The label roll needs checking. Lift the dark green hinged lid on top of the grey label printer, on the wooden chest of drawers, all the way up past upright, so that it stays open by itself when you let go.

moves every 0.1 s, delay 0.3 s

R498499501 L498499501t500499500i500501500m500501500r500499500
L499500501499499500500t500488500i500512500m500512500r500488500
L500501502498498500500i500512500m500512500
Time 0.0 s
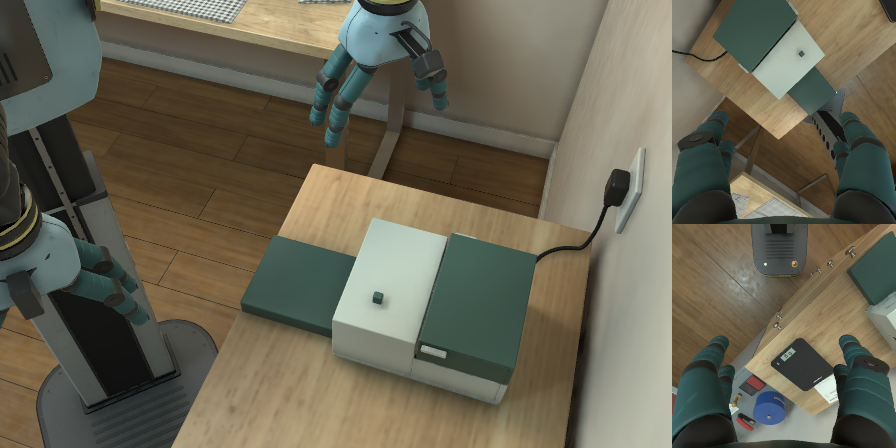C551 R438630328500600500590500543112t519434631i519566631m481566631r481434631e363587312 L512623391500600500410500457112t519566631i519434631m481434631r481566631e498573466

L502503503496496499500t500489500i500511500m500511500r500489500
R498500500 L504506505493494499500t500489500i500511500m500511500r500489500
L506508507490492499500t500489500i500511500m500511500r500489500
L508511508487490499500t500489500i500511500m500511500r500489500
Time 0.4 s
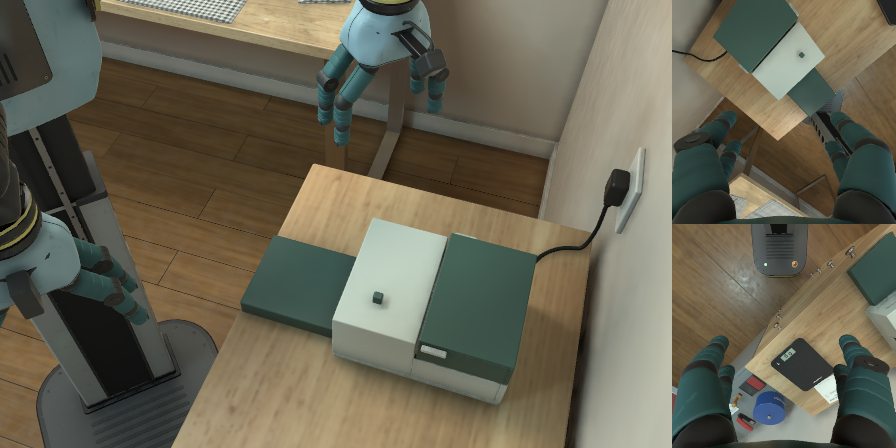C551 R438630328500600500590500543112t519434631i519566631m481566631r481434631e364587312 L512624391500600498411499455093t519554631i519445631m481445631r481555631e497572468

L509513509485488499500t500489500i500511500m500511500r500489500
L510514510484486499500t500496500i500509500m500509500r500491500
L511515510484486499500t500496500i500504500m500504500r500496500
L511515509484486499500t500499500i500500499m500500499r500500499
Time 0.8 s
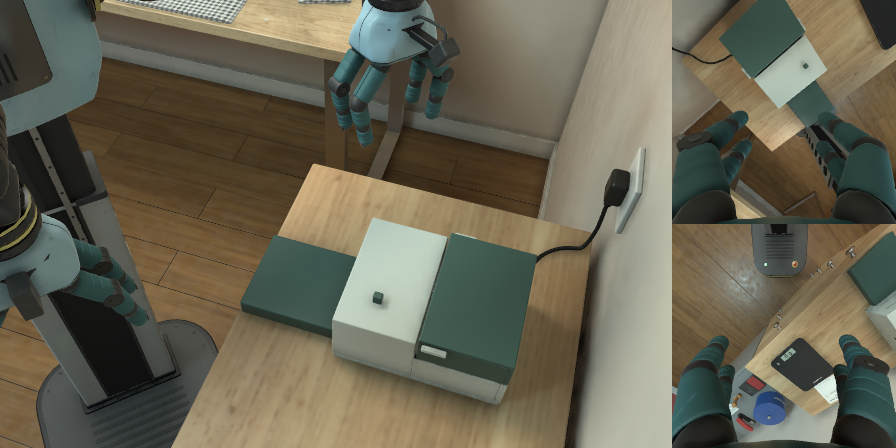C551 R437630328500600500590500543112t519434631i519566631m481566631r481434631e363587312 L516629393502598481418491444063t519539631i519459632m481459632r481541632e489571475

L511516509483486499500t500492499i500509499m500509499r500491499
L511516509483485499500t500499500i500501500m500501500r500499500
L511516509483485499500t500493499i500512499m500512499r500488499
L511516509484485499500t500502500i500498500m500498500r500502500
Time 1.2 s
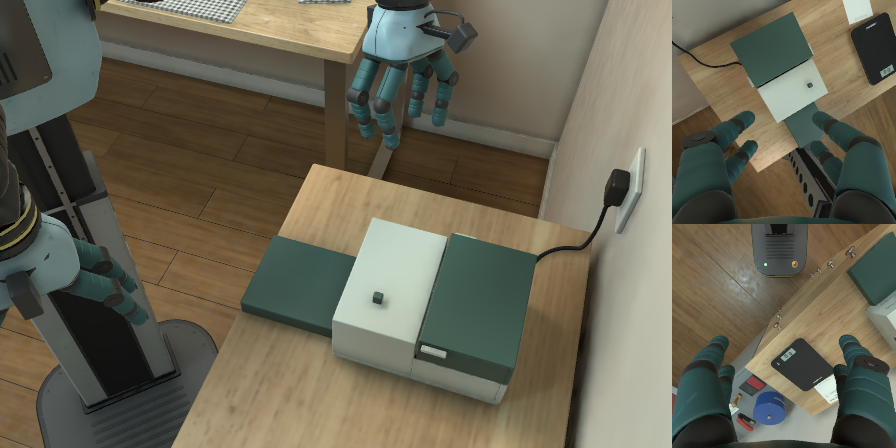C551 R438630328500600500590500543112t519434631i519566631m481566631r481434631e363587312 L520634396507593464427480434057t519536631i519463631m481463631r481537631e480572482

L511516508484485499500
L511517507484485499500t500504500
L511517506483486498500
L511517506483486498500i500499500m500499500r500501500
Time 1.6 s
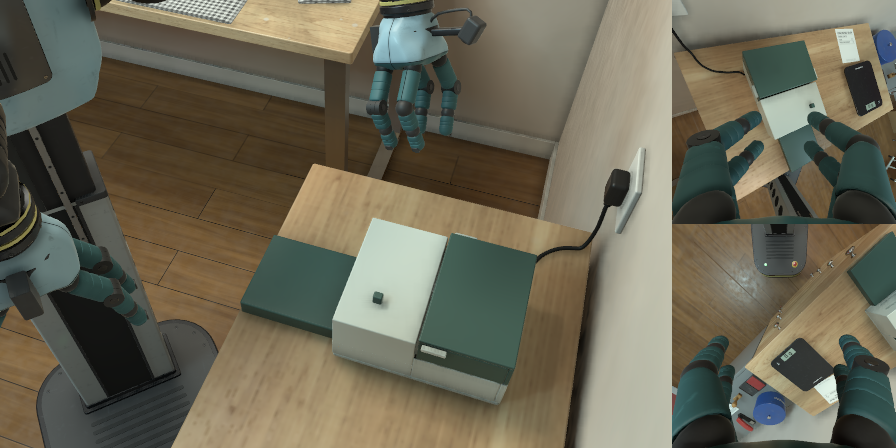C551 R437630328500600500590500543112t519434631i519566631m481566631r481434631e363587312 L525640398516583447441465428051t519534631i519467631m481467631r481534631e473575487

L510517506484486498500
L510518505484485499500
L510518504484485499500
L510519503484485499500
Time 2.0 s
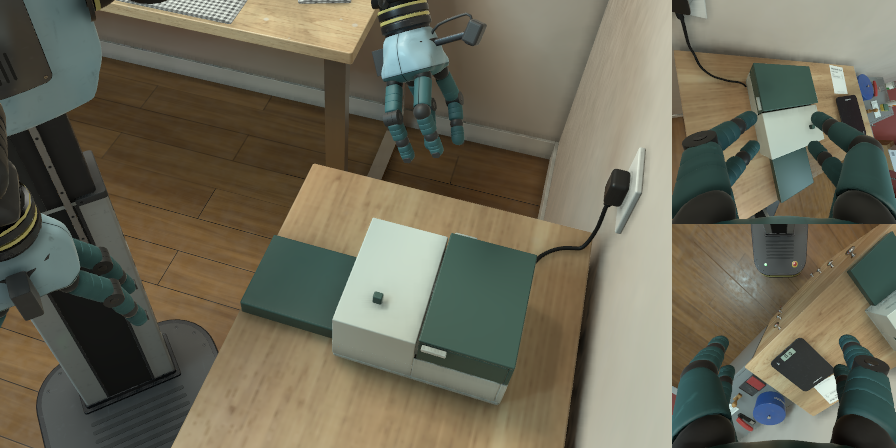C551 R438630328500600500590500543112t519434631i519566631m481566631r481434631e363587312 L531647400529569433455448427056t519536631i519464631m481464631r481536631e469580490

L510519502484485499500
L509518501484486499500
L508517500485487499500
L507516499486488499500
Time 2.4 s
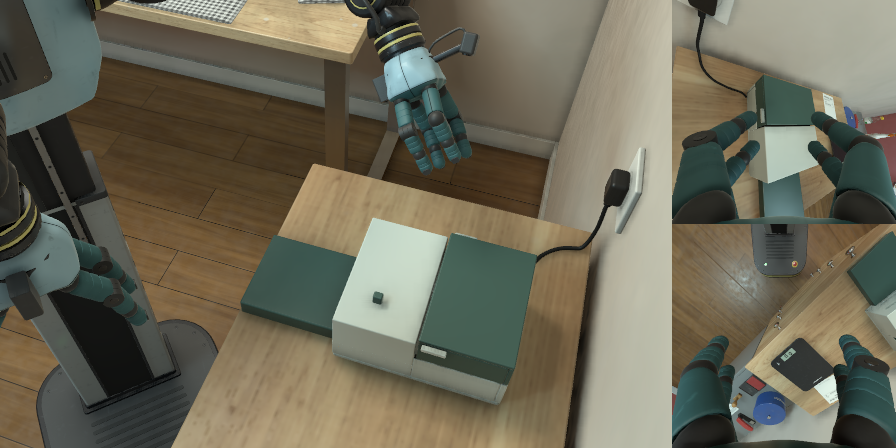C551 R438630328500600500590500543112t519434631i519566631m481566631r481434631e363587312 L535653400541556427466435432056t519536631i519464631m481464631r481536631e468587492

L505514498488489499500
L504512498490491500500
L502509498493493500500e506509498
L501506499495495500500e508501498
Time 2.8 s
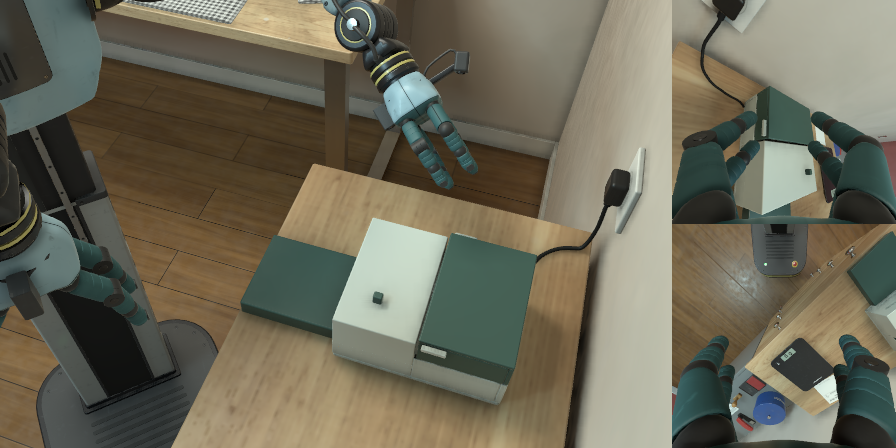C551 R438630328500600500590500543112t519434631i519566631m481566631r481434631e363587312 L538659399552541426476424440056t519536631i519464631m481464631r481536631e467600493

L500503499
hold
hold
hold
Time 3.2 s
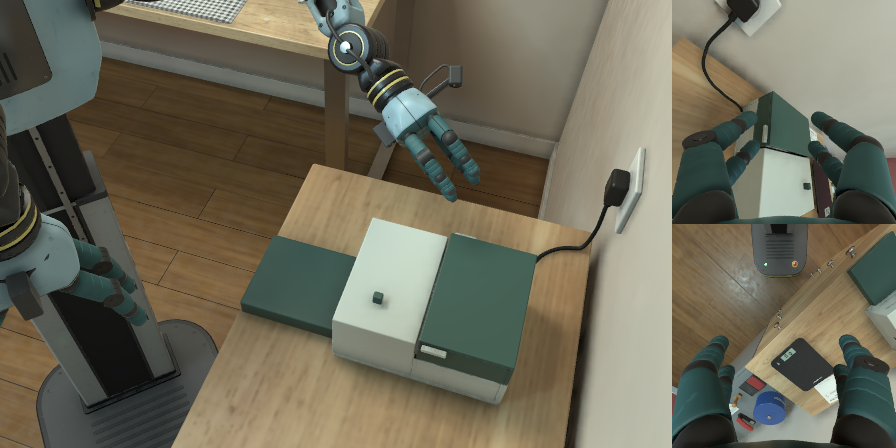C551 R438630328500600500590500543112t519434631i519566631m481566631r481434631e363587312 L540662399557536427480419445056t519536631i519464631m481464631r481536631e469602492

hold
hold
L497498501
hold
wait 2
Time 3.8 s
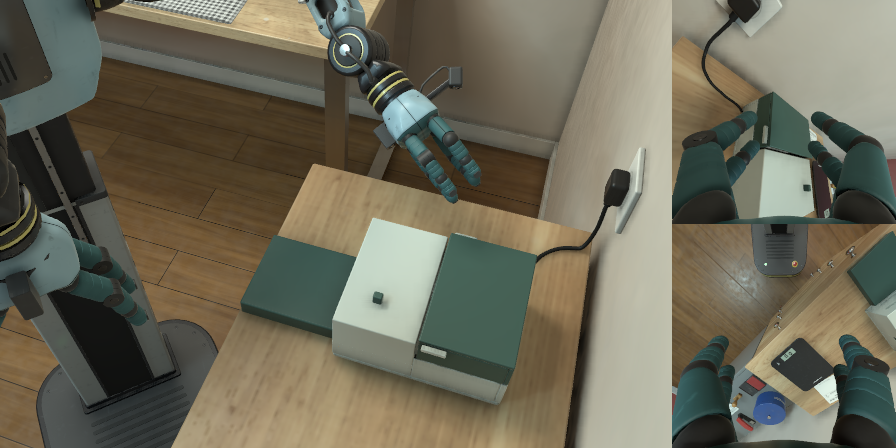C551 R438630328500600500590500543112t519434631i519566631m481566631r481434631e363587312 L540662399558536427480419444056t519536631i519464631m481464631r481536631e469602492

L499500500
L501505498e509500497
L503511495e520497493
L505518490e531497488
L507522486e538498483
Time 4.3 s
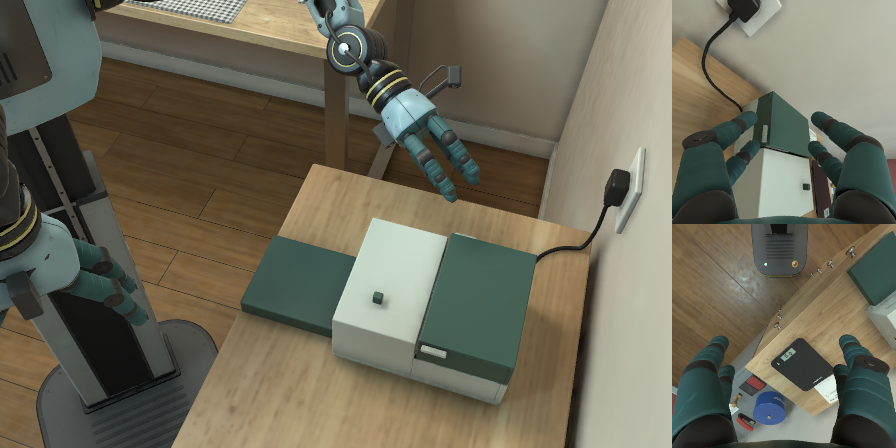C551 R437630328500600500590500543112t519434631i519566631m481566631r481434631e363587312 L539662399558536427480419444056t519536631i519464631m481464631r481536631e470602492

L506521483e536501482
L504516482e531502482
R498499501 L501510482e529499481
L499505484e526495482
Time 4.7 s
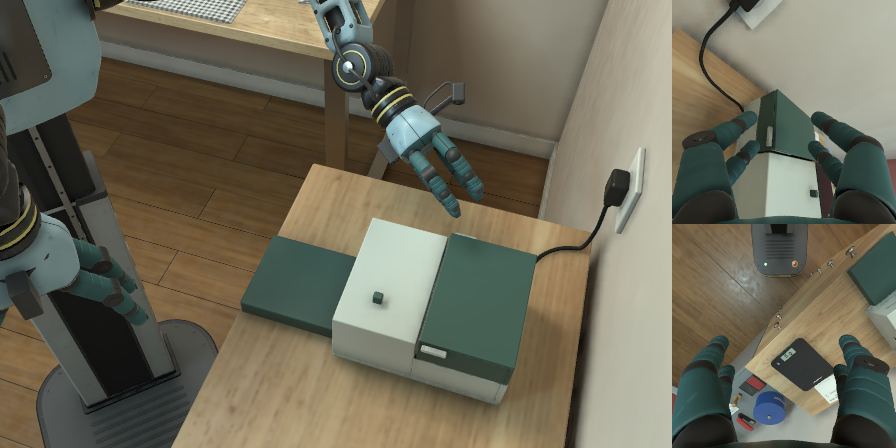C551 R438630328500600500590500543112t519434631i519566631m481566631r481434631e363587312 L542669394557536426480419445056t519536631i519464631m481464631r481536631e482602486

L498503487e522494484
L498500491e516493488
L499497495e510494492
L499493497e504494497
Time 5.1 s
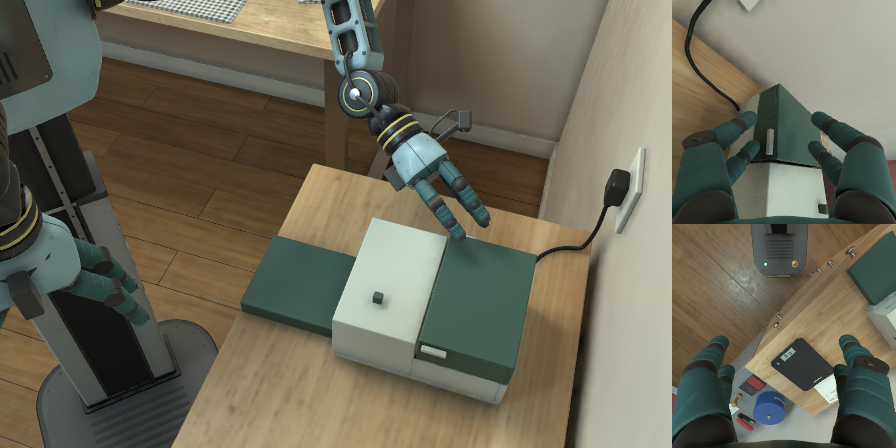C551 R438630328500600500590500543112t519434631i519566631m481566631r481434631e363587312 L543672388557536426480419445056t519536631i519464631m481464631r481536631e491601480

L501488497
L503482496m500503500
L506477496
L509474496m500507500
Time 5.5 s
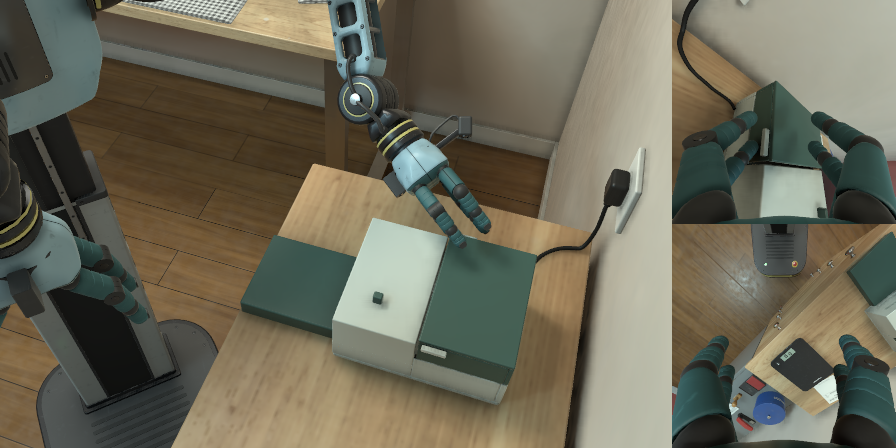C551 R438630328500600500590500543112t519434631i519566631m481566631r481434631e363587312 L543672386557536427480420444056t519536631i519464631m481461631r481536631e493598479

L514472495m500510500
L517473494m500510500
L520475493m500510500
L522478492m500510500
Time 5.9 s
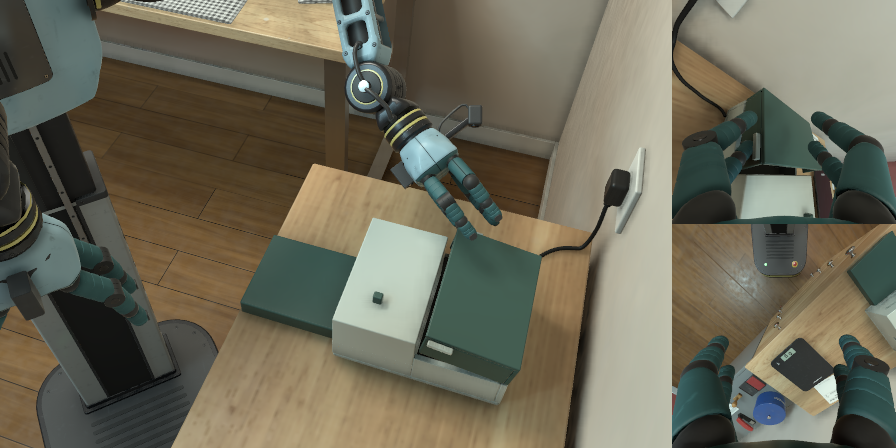C551 R438630328500600500590500543112t519434631i519566631m481566631r481434631e363587312 L546664385557537427480420444056t519536631i519464631m481459631r481536631e491595480

L524481491
L525485490m500509499
L527488489m500509499
L528491489
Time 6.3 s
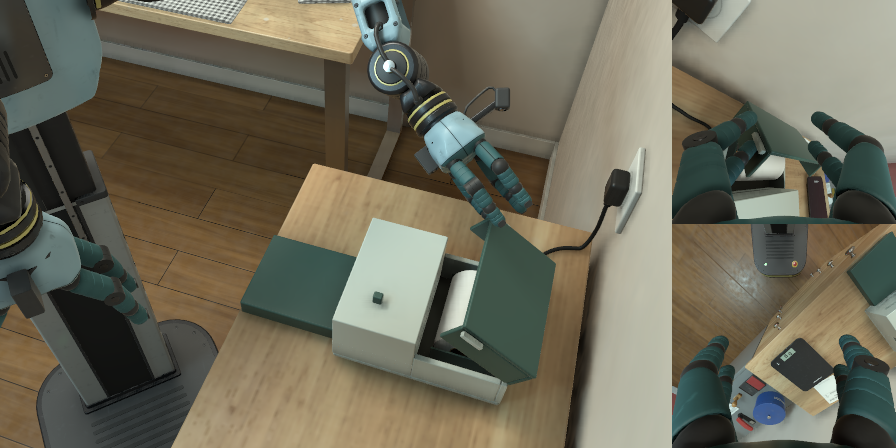C551 R438630328500600500590500543112t519434631i519566631m481566631r481434631e363587312 L555656382557537427480420444056t519536631i519464631m481463631r481536631e493593478

L527495489
L526498489
L524501490
L522503491
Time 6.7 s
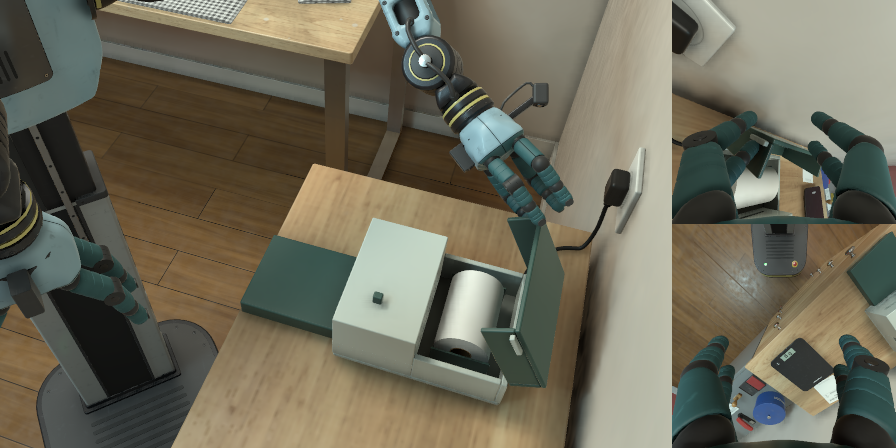C551 R438630328500600500590500543112t519434631i519566631m481566631r481434631e363587312 L566653379557537427480420444056t519536631i519464631m481464631r481536631e497594474

L518505492
L514505493
L509503495m500509500
L505502496
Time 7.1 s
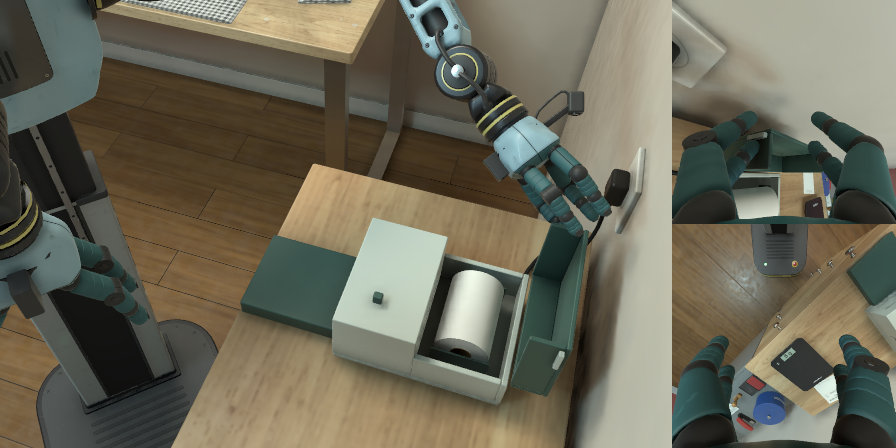C551 R438630328500600500590500543112t519434631i519566631m481566631r481434631e363587312 L573655376557537427480419444056t519536631i519464631m481464631r481536631e501598469

L502500497
Lm500507500
hold
Lm500505500
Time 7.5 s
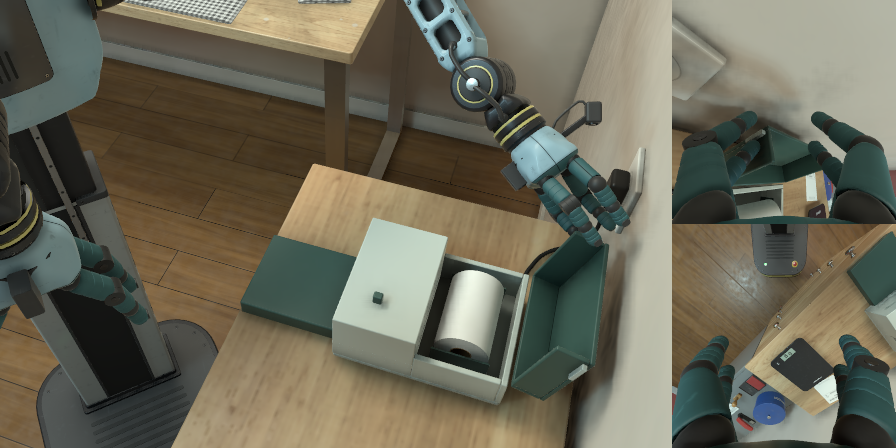C551 R438630328500600500590500543112t519434631i519566631m481566631r481434631e363587312 L577656375557537427480420444056t519536631i519464631m481466631r481536631e503600467

hold
Lt500506500i500494500m500498500r500506500
L499497500t500517500i500482500m500483501r500518500
L497497503t500528500i500472500m500466500r500528500
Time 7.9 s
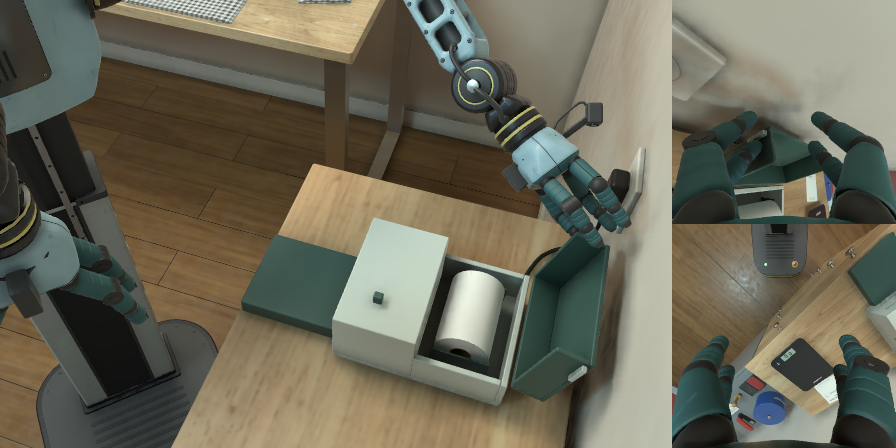C551 R437630328500600500590500543112t519434631i519566631m481566631r481434631e363587312 L577657375557537427480420444056t519536631i519464631m481467631r481536631e503600467

L494496508499501499500t500521501i500476500m500465499r500524500
L488492514t500513499i500485499m500479497
L480488520m500494498
L473484524m500501500
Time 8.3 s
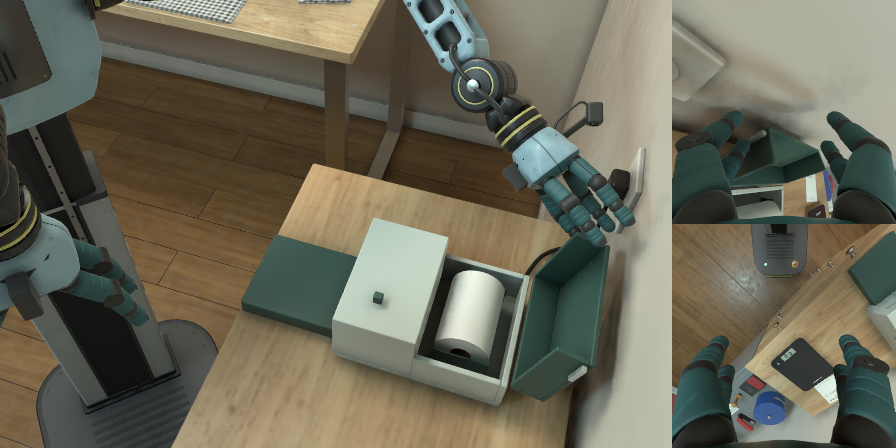C551 R438631328500600500590500543112t519434631i519566631m481566631r481434631e363587312 L577656375557536426480419444105t519562632i519440632m481439633r481560632e502600468

L467480525t500501500
L463476524500500500500
L462472523
L463470522
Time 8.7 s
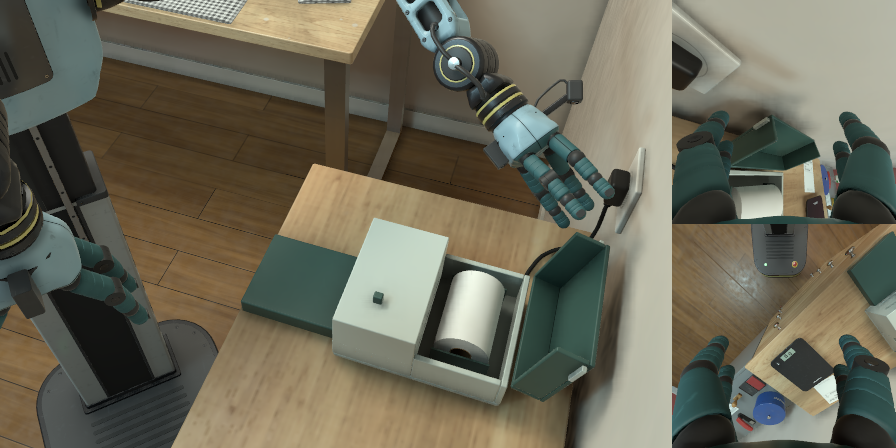C551 R437630328500600500590500543112t519434631i519566631m481566631r481434631e363587312 L567650385557536426479419445112t519566631i519435631m481434631r481566631e494596477

L470473517
L478479512
L487487506
hold
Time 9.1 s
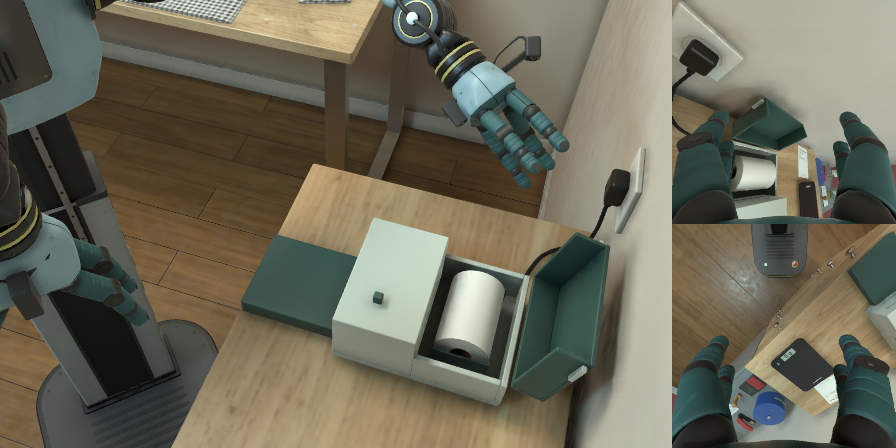C551 R438630328500600500590500543112t519434631i519566631m481566631r481434631e363587312 L557642392558536427480419444112t519566631i519435631m481434631r481566631e482586485

hold
hold
hold
hold
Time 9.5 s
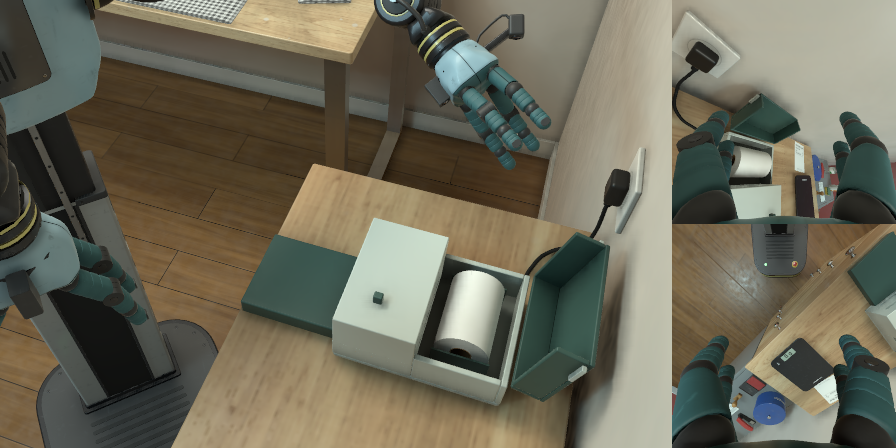C551 R438630328500600500590500543112t519434631i519566631m481566631r481434631e364587312 L554639393557536426479419445112t519566631i519435631m481434631r481566631e479585487

hold
hold
hold
hold
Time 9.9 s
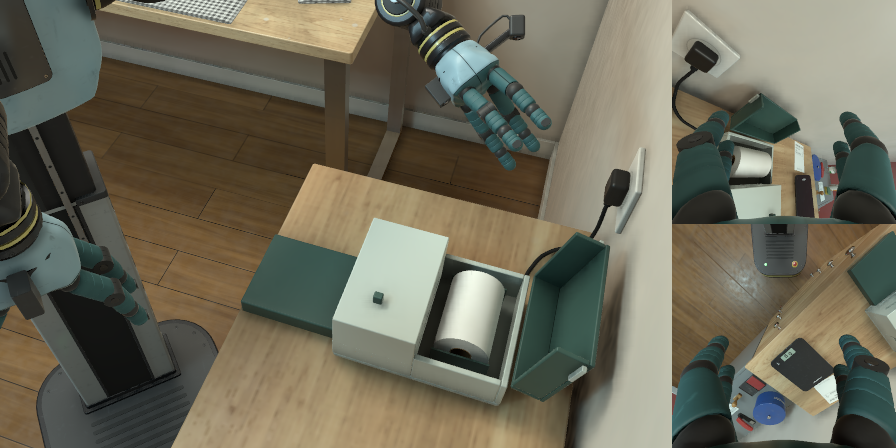C551 R438630328500600500590500543112t519434631i519566631m481566631r481434631e363587312 L554639393557536426479419445112t519566631i519435631m481434631r481566631e479585487

hold
hold
hold
hold
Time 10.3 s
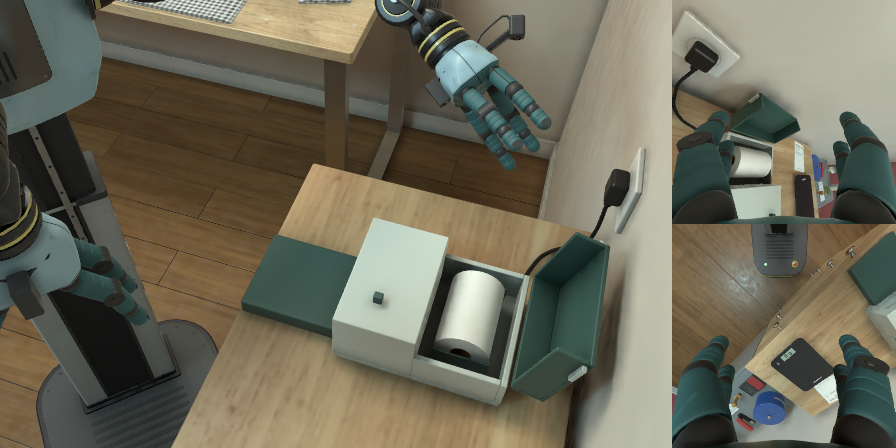C551 R438630328500600500590500543112t519434631i519566631m481566631r481434631e363587312 L554639393557536426479419445112t519566631i519435631m481434631r481566631e479585487

hold
hold
hold
hold
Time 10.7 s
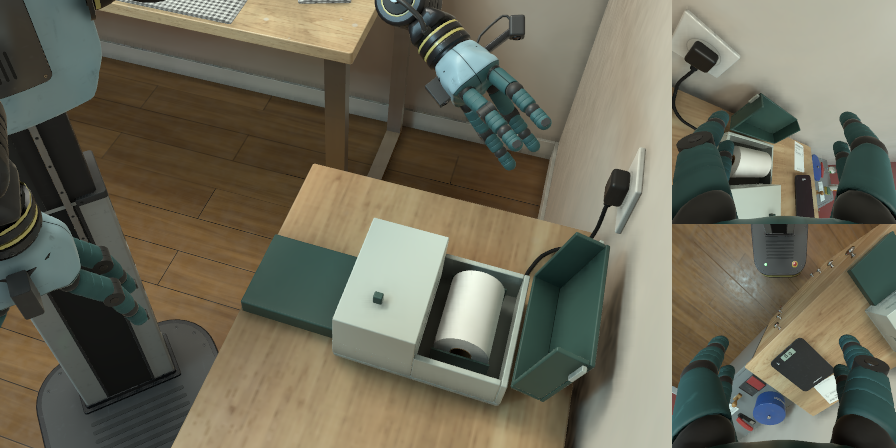C551 R438630328500600500590500543112t519434631i519566631m481566631r481434631e363587312 L554639393557536426479419445112t519566631i519435631m481434631r481566631e479585487

done
